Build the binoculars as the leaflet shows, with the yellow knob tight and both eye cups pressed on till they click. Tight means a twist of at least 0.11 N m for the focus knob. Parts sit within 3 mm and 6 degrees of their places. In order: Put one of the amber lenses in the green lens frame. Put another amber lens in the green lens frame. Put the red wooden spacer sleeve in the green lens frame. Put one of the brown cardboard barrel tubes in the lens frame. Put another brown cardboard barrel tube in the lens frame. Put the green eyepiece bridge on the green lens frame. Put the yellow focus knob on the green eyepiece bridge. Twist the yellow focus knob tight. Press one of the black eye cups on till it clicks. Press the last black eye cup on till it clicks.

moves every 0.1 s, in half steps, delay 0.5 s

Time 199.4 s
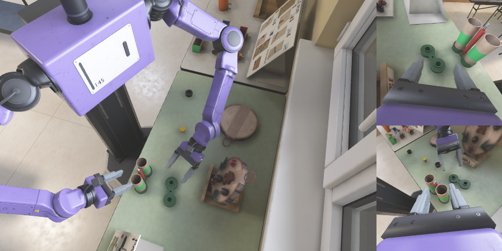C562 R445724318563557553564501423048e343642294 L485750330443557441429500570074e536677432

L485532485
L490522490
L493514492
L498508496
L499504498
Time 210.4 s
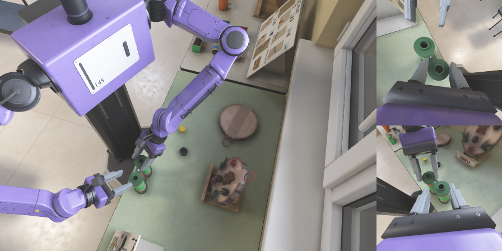C562 R445724318563557553564501423048e343642295 L452735337448575460439500579051e537658410

hold
L500500500
hold
hold
L500500500500500500513
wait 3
L501496502
L501490502
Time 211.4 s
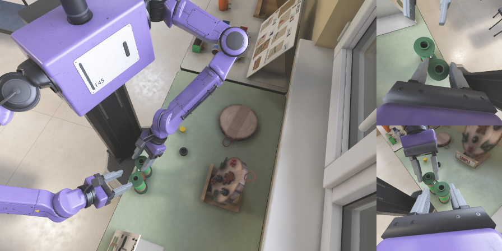C562 R445724318563557553564501423048e343642295 L452736337448575460439500579051e537658410

L508480502
L518468499498500501500
R503500505500496500500 L534456491497500504503e517470523
R506500515498490501500 L551448481494498506500e521460530
R512500530495478503500 L570442469493498508500e520466537
R520498549492466507500 L586440458492498511500
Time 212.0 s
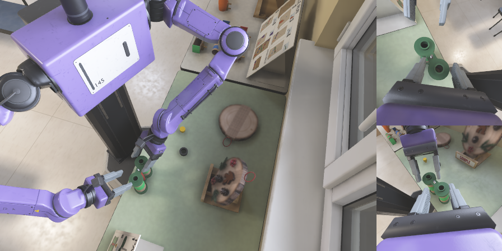C562 R445724318563557553564501423048e343642295 L453735337448575460439500579064e537657410

R530498568489450508500 L598438446491498512503
R538500586485436510500e583570460 L606440440490496515500
R544502597481424511500e608582455 L608442439488496516500
R546504602478420510500e642586459 L606442440488496516500
R550510600473418508500e663576466 L597446445489498513504
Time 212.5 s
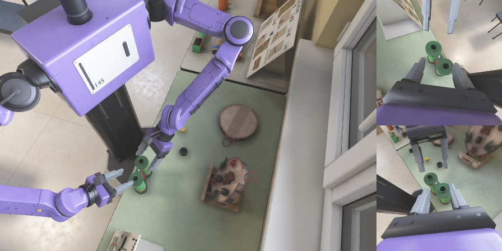C562 R446724320560558555568500427048e344644294 L460726334446573458439501579067e541651415

R553518597468420504500 L585452451490498510500
R554528591463422499500 L566464462492498507500
R557538588460426497500 L546476475494498506500
R560546586457428492500 L528484485
R565550581457430487500
